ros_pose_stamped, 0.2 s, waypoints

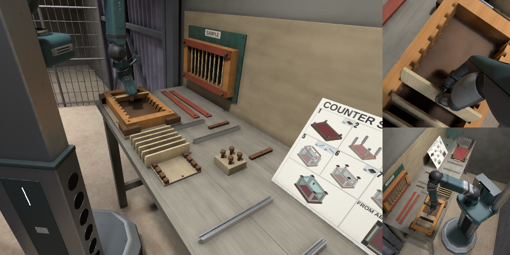R 388 -200 67, 65 20 -73, -61 -45 -66, 2, tips 15 37 124, 22 54 126, 4 55 125. Base. Camera -636 -565 482, 87 5 -49, 8 -100 3
pose: {position: {x: 0.3875, y: -0.2005, z: 0.0669}, orientation: {x: -0.814, y: 0.453, z: -0.250, w: 0.265}}
gripper: {position: 0.0023}
thumb: {thumb_x: 0.0154, thumb_y: 0.0369, thumb_z: 0.1243}
index: {index_x: 0.0217, index_y: 0.0538, index_z: 0.1258}
middle: {middle_x: 0.0045, middle_y: 0.0546, middle_z: 0.1254}
base: {forward: 0.0000, left: 0.0000, turn_left: 0.000}

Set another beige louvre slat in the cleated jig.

pose: {position: {x: 0.3914, y: -0.1978, z: 0.0613}, orientation: {x: -0.813, y: 0.455, z: -0.250, w: 0.264}}
gripper: {position: 0.0000}
thumb: {thumb_x: 0.0178, thumb_y: 0.0499, thumb_z: 0.1202}
index: {index_x: 0.0202, index_y: 0.0441, index_z: 0.1228}
middle: {middle_x: 0.0046, middle_y: 0.0501, middle_z: 0.1234}
base: {forward: 0.0003, left: 0.0000, turn_left: 0.000}
